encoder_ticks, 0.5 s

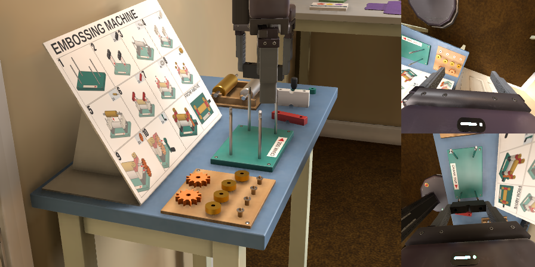R joints 110 2 -111 95 -68 18 -70, 420 57 153, 0 1 -100, 96 -29 0, 79. L joints -19 125 13 105 -71 29 120, 433 421 243, 0 0 -100, 0 100 0, 110. Torso joints 729. Base. Camera 470 1179 484, 6 -92 -39, -100 -6 -2
3303,2068,791,3127,1273,2258,1254,79,1835,3473,2191,3245,1242,2380,3414,110,729,0,0,2048

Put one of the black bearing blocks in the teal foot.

3273,2058,768,3115,1293,2232,1245,74,1835,3473,2191,3246,1242,2380,3414,110,729,0,0,2048
